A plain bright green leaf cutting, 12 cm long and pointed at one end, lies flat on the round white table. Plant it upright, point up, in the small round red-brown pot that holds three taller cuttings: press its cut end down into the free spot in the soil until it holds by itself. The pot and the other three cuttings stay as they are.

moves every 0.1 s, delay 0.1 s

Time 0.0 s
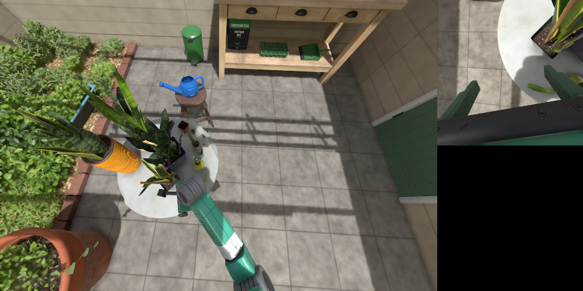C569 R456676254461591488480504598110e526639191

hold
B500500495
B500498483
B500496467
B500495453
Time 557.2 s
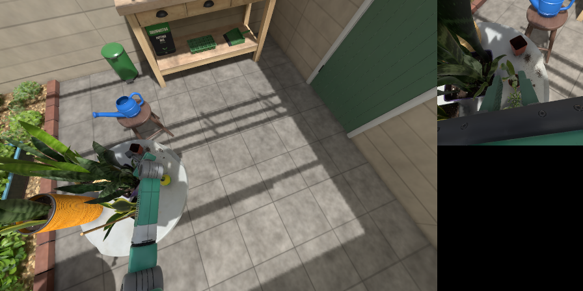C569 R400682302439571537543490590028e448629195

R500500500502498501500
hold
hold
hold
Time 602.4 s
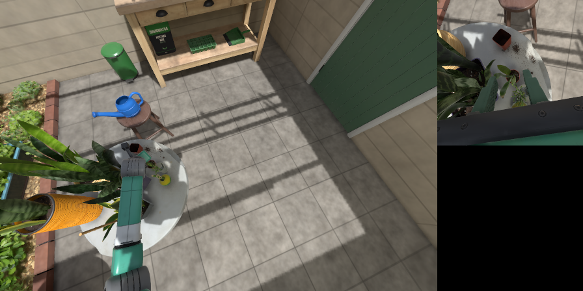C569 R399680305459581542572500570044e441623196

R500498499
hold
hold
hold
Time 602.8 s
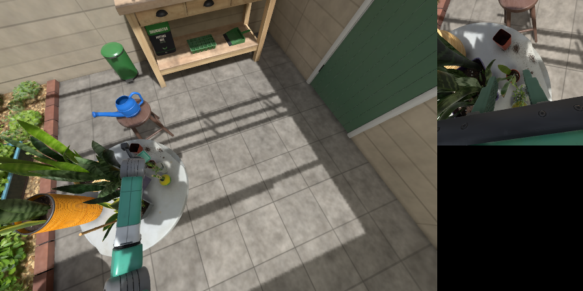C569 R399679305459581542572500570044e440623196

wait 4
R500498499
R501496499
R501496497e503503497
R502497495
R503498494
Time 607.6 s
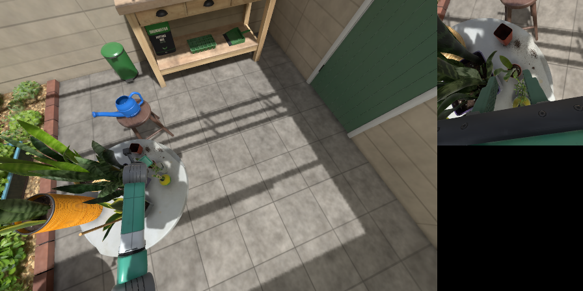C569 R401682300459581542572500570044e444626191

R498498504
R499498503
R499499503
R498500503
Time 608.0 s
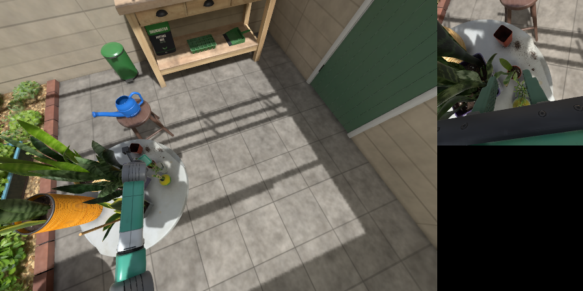C569 R400681302459581542572500570044e443625192

R498499503
R500500502
R500500502
hold
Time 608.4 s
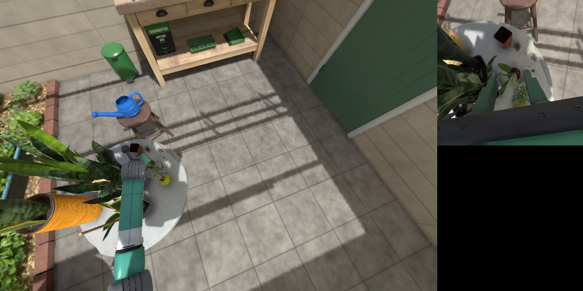C569 R400681303459581542572500570044e442625194

hold
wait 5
R500500501
R500500502
R500500502
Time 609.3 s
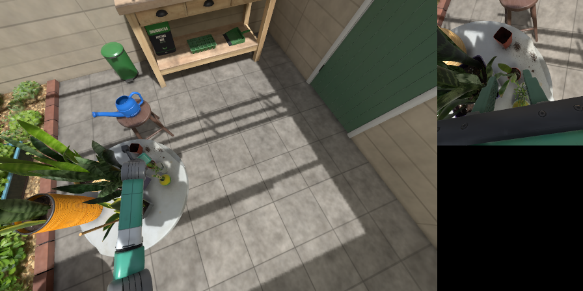C569 R399680303459581542572500570044e442625194

R500500502
R500500502
R500500502
R500500502
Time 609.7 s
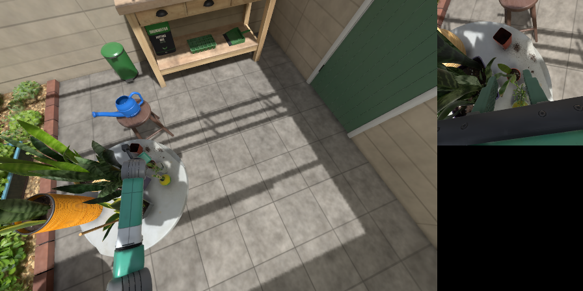C569 R399680304459581542572500570044e441624195

hold
R500500501
hold
hold
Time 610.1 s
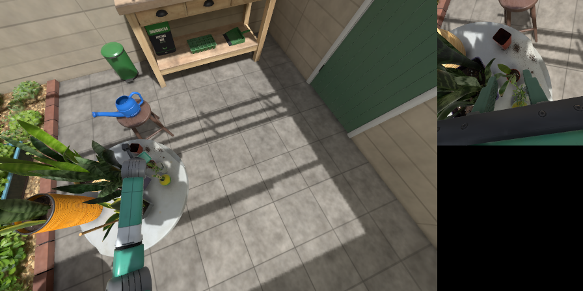C569 R400680305459581542572500570044e441624195

hold
hold
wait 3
R500501501
hold
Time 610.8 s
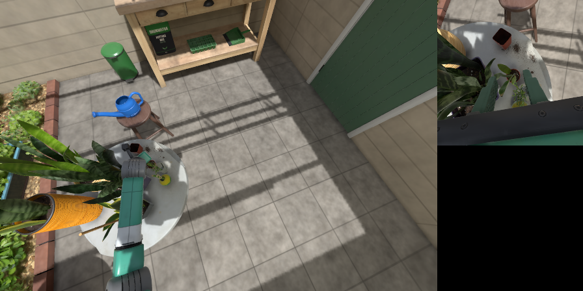C569 R399680305459581542572500570044e441624195

hold
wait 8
R500500501
hold
hold
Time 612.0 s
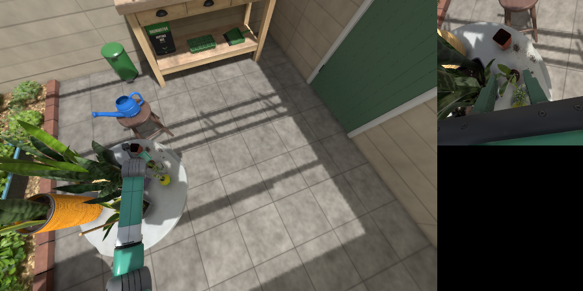C569 R399680305459581542572500570044e441624196

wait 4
R500500500
hold
hold
hold
R500499500
hold
R500499499
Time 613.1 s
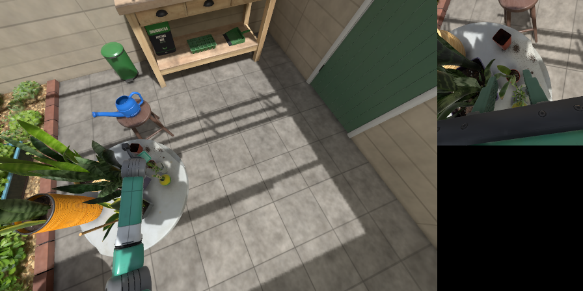C569 R399680305459581542572500570044e441624196

R500498499
hold
R500499500
hold
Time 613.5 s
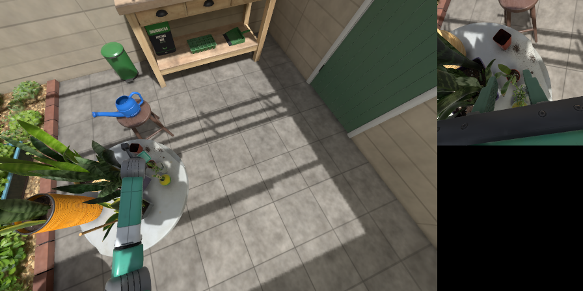C569 R399679305459581542572500570044e441624196

hold
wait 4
R502495496
R505489492500500500507
R509484489501499501500e508507486
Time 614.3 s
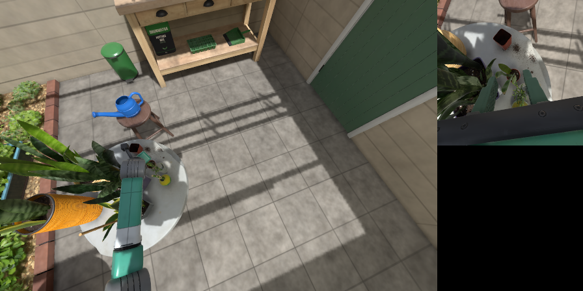C569 R400679304459581542572500570044e441624195

R512481489503497503516
R516484494504494504500
R517488500503491504516
R519494508502489503500
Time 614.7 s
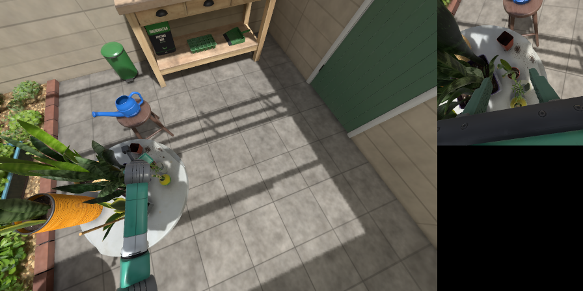C569 R405671300454578543569500573063e445627189

R520500512502487502513
R517507515501487502500
R513513515501487502508
R507518514500488501500
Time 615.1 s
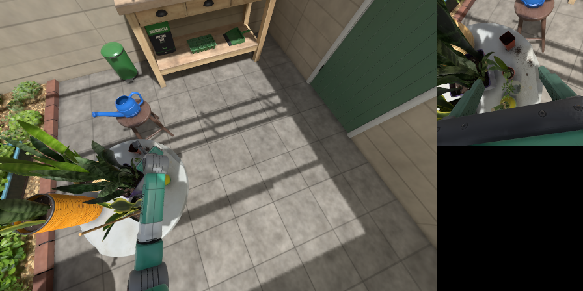C569 R413672305444575535553500585100e451630197

R502522513500490500508e506498526
R499523513500490500500e505496527
R500524512500490500500e503495527
R496523512500492500500e501494525
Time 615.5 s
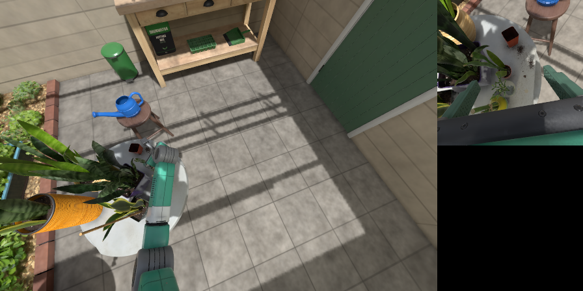C569 R414682311439575526538500592108e453630208

R492523510500495500500e501493522
R489523508500496500500
R489524508500497500500
R488523508500497500500
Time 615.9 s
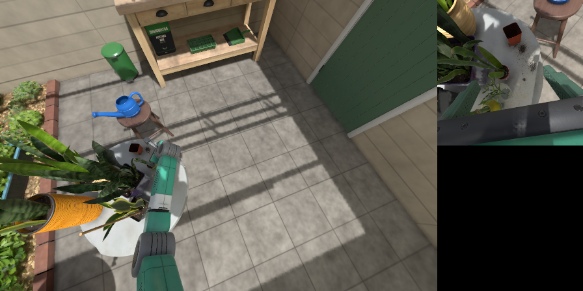C569 R411690315437574521531500595108e454626218

R488523507500497500500
R489519506
R490513504
R492510502
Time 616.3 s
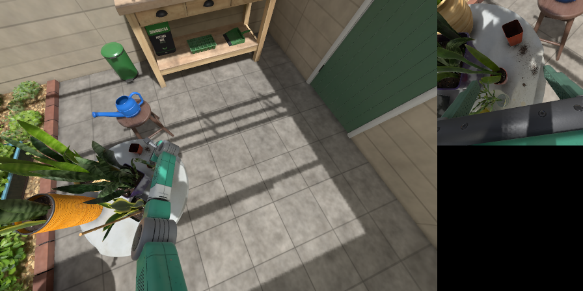C569 R405700318435574518527500596108e454622228

R494507502
R497503501
hold
hold
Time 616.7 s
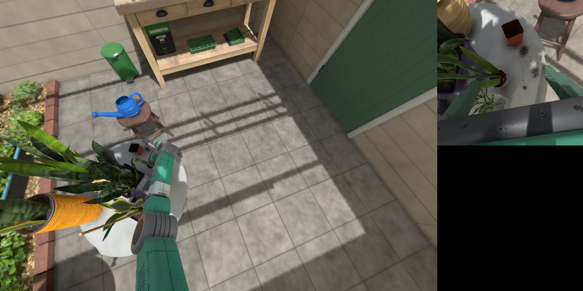C569 R403703319436574518527500596108e455620232

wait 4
R499503500
R498505500
R497505500
R497504500
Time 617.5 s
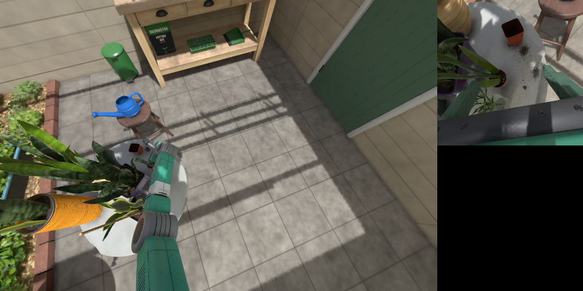C569 R403704319436574518527500596108e455620233

R497503501
R497502501
hold
R500501500
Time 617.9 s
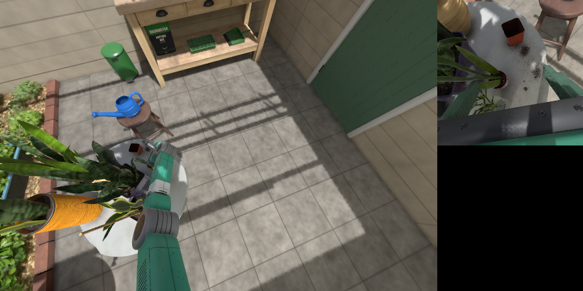C569 R402705319436574518527500596109e456619235

hold
hold
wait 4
R500501500
hold
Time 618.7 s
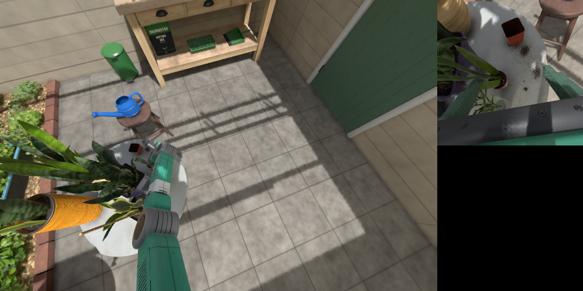C569 R402706319436574518527500596108e456619235

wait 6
R499501500
hold
R500500500
hold
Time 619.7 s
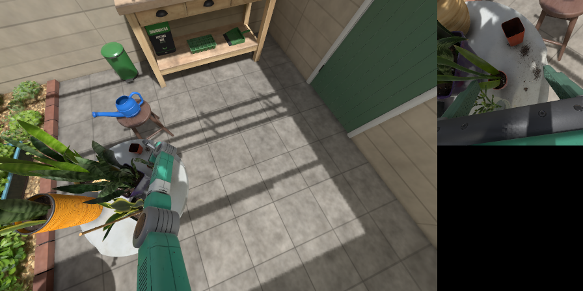C569 R401706319436574518527500596108e456619235

hold
hold
hold
R499500499
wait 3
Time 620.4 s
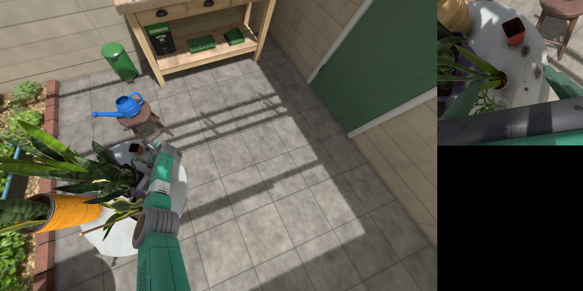C569 R401706318436574518527500596108e456619235

hold
hold
hold
R499500500
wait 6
R500501500
hold
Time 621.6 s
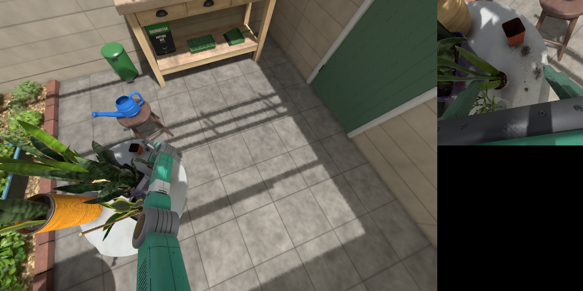C569 R401706318436574518527500596108e456619235

hold
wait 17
R500501500
hold
hold
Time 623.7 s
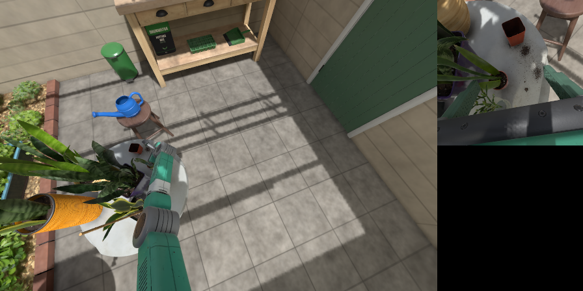C569 R401707318436574518527500596108e456618235

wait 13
R500501500
hold
R500500500
hold
hold
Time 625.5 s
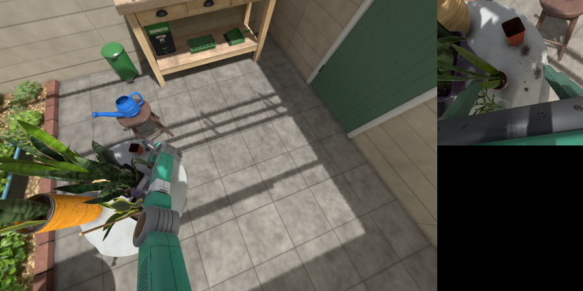C569 R401707318436574518527500596108e456618236

hold
hold
hold
hold
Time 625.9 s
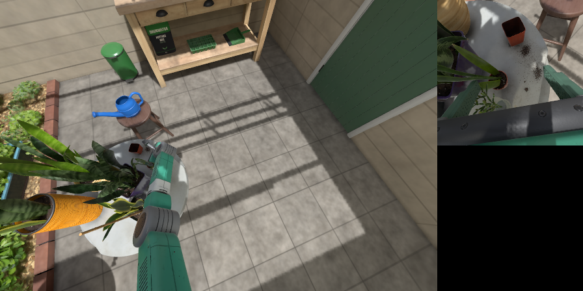C569 R401707318436574518527500596108e456618236

hold
R501500501
hold
hold
R500501500
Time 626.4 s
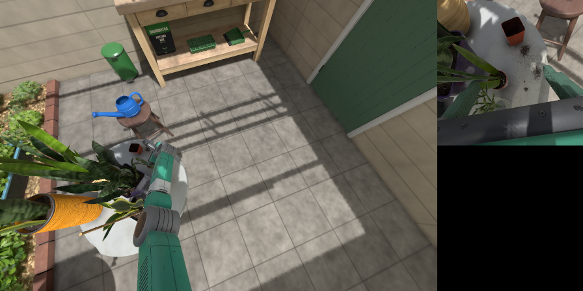C569 R401707319436574518527500596109e457618236

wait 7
R500500500
hold
hold
hold
hold
R500499500
hold
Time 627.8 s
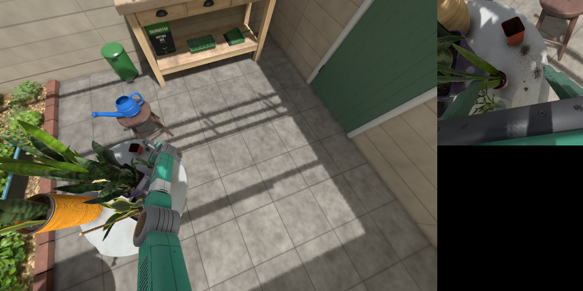C569 R401707319436574518527500596109e457618236

R501499500
R501499500
R502498500
R502497499
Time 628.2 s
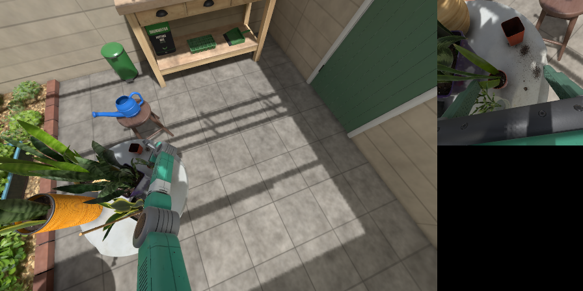C569 R402706319436574518527500596108e456619235

R503496499
R503494500
R503492501
R502494501e500504495
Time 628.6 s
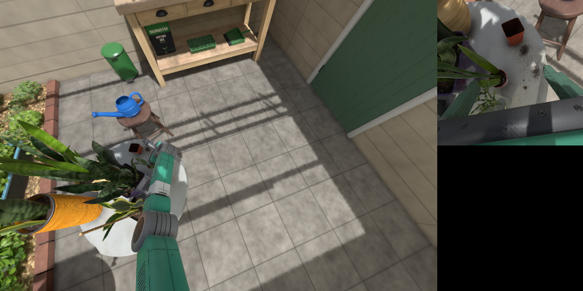C569 R403704318436574518527500596108e455620233

hold
hold
hold
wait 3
R504495499
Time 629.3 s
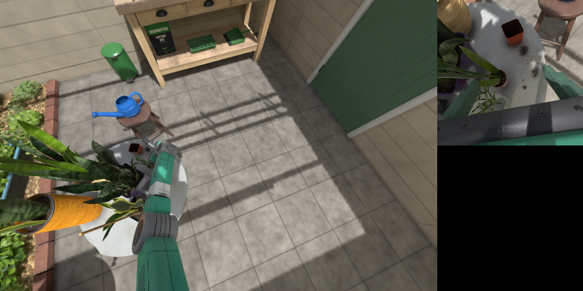C569 R403703319436574518527500596108e455620232

R509490498
R512484495
R513480493500502500500
R513478491500503500500
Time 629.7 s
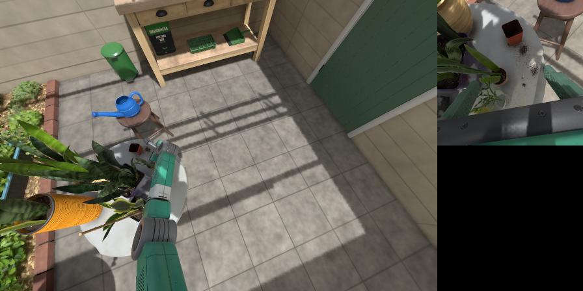C569 R406699318436574518528500596108e454622227

R512478491500503500500
R512477492500503500500e502510479
R511477492500503500495e504510480
R508477490500505500500
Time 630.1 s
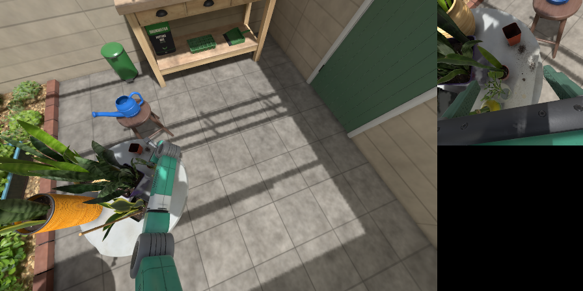C569 R412689314437575522532500595108e453627217

R504477489500508500493
R501477487500509500500
R501477487500510501491
R499477487500510501500
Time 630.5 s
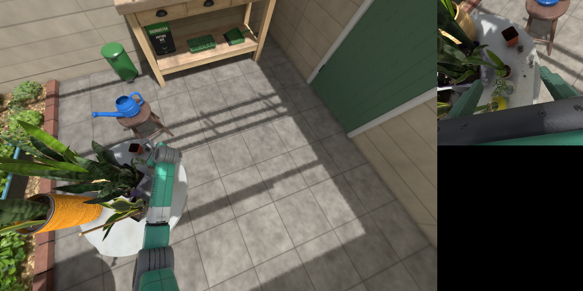C569 R414679309440575528541499591096e453630207

R498479486499510500485e500504476
R491487486499511498500e497501477
R484495486498512497485e492497477
R478499485497513497500e487493478
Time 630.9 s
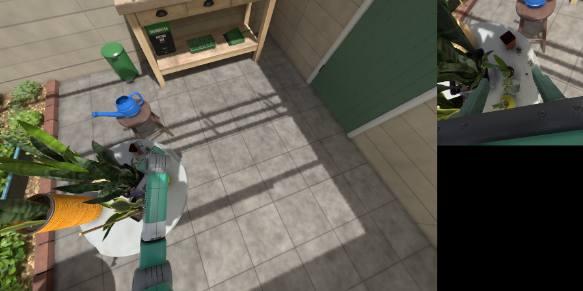C569 R413671304445575537555500584072e452632196

R480502486497513496491
R485511491498510496500
R490519496498506497496
R495521501498504498500
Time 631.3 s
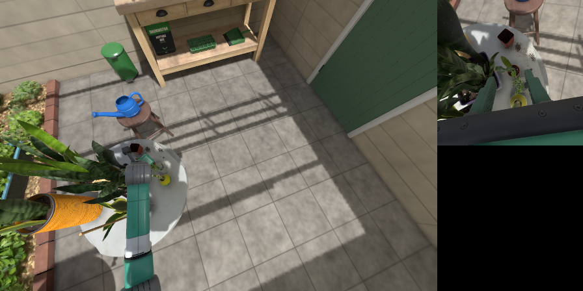C569 R405672298456579542569500573048e447629188

R496517502
R496512503499501499500
R498509503
hold
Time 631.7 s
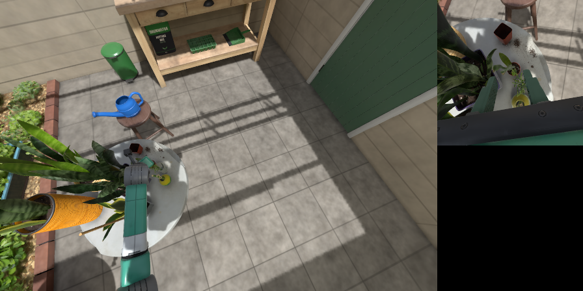C569 R403679299458581542571500570044e445627190

hold
R500500500
Re503503500
hold
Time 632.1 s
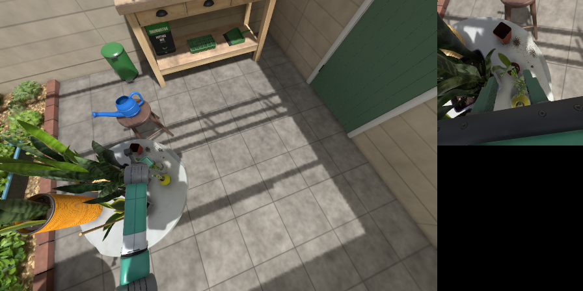C569 R403681299459581542572500570044e445627190

hold
hold
hold
hold
R498501500
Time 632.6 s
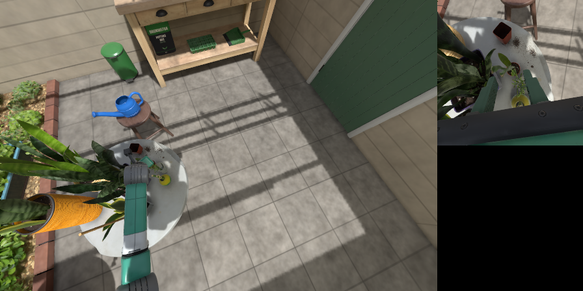C569 R403681299459581542572500570044e446628190

R496502500
R495502501
R497501501
R498500502
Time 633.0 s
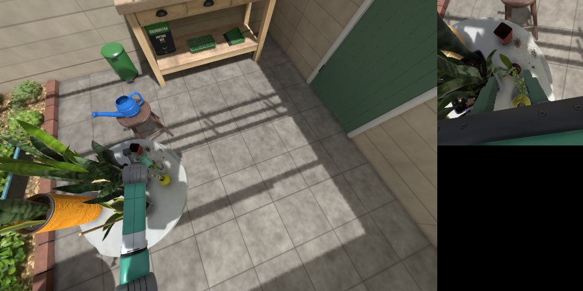C569 R401681300459581542572500570044e445627191

R498500502
R498499502
R499499502
R499499503
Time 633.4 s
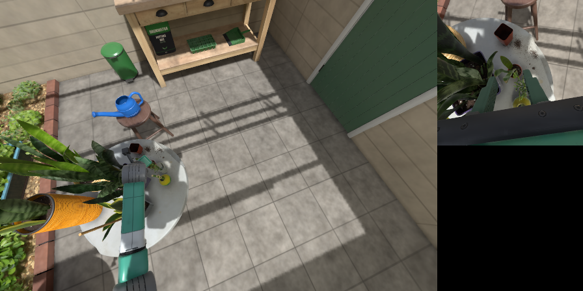C569 R400681300459581542571500570044e444627192

R499499504
R498499504
R498499503
R499499503
